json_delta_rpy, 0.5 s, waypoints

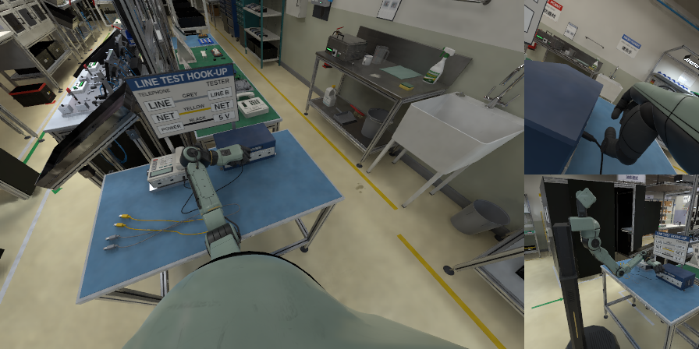R 714 -46 94, 21 -44 -87, 9 -88 47, 9, tips 22 36 128, 24 77 130, 8 52 89, -14 48 80. Base. Head -12 50. Camera 105 -15 716, 63 -13 -77, -20 -98 0

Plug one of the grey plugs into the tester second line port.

{"arm": {"position": {"x": -4.3, "y": -1.2, "z": 6.9}, "rotation": {"roll": -0.2, "pitch": 0.2, "yaw": -0.2}, "grip": 0.15, "thumb": {"thumb_x": 0.0, "thumb_y": -9.0, "thumb_z": 9.5}, "index": {"index_x": -2.0, "index_y": 11.0, "index_z": 11.5}, "middle": {"middle_x": 0.0, "middle_y": 0.4, "middle_z": -0.2}, "ring": {"ring_x": 0.0, "ring_y": 0.0, "ring_z": 0.1}}, "base": {"forward": 0.1, "left": 0.0, "turn_left": 0.0}}
